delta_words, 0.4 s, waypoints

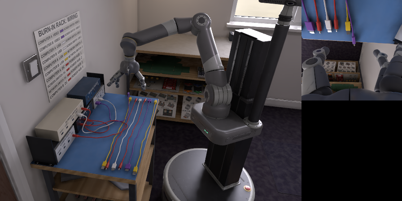R -105 697 1296, 0 100 5, -99 -1 16, 137, tips 0 -81 176, 30 124 157, 0 79 179, -30 124 157. Base. Camera 756, 1 52 85, 100 -3 0

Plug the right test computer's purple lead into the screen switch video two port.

R left 2 down 2 near 8 tipaway 8 ccw 2 tipright 1 close 27t500511500i500501500m500482500r500500500
